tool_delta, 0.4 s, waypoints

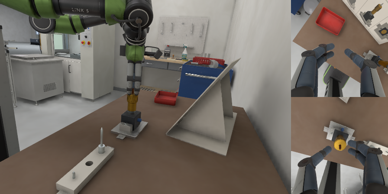R -29 147 557, 1 100 0, 9 0 -100, 41, tips 0 -29 145, 12 29 146, -12 29 146. L -13 78 837, 42 91 0, 17 -7 -98, 25, tips 0 22 145, 12 -21 146, -12 -21 146. Base. Camera 296, 3 30 95, 100 -8 0

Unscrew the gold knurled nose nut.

R501500527500499500506t500497501i500502501m500502501 L500500500500500500501t500501500i500500500m500500500 B500500500
